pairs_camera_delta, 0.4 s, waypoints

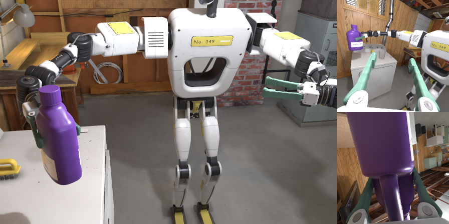R -325 70 893, 61 59 -53, 77 -28 57, 98. L 355 -90 1071, -93 -18 31, 36 -43 83, 100. Camera 837, 2 -89 -46

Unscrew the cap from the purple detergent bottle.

R: position x=+136 y=-22 z=+66 rotation rx=+0.3 ry=-3.2 rz=-1.7 grip=-10 | L: position x=+3 y=-12 z=-1 rotation rx=-0.1 ry=+0.0 rz=+0.0
